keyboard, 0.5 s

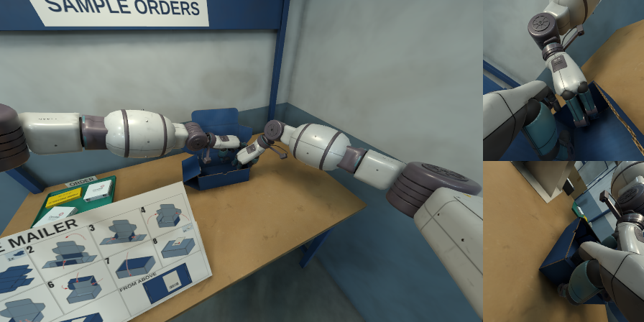R 16 541 594, -11 94 32, -95 -1 -30, 4, tips 21 50 151, 29 73 153, 6 74 152. L -36 494 630, 14 92 36, -87 29 -40, 29, tips 24 -25 133, 24 -94 134, 8 -55 93. Base. Head 3 40. Camera 569, 0 64 77, 100 0 0

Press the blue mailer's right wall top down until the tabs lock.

R> x4 L> x3 index 1 2 1
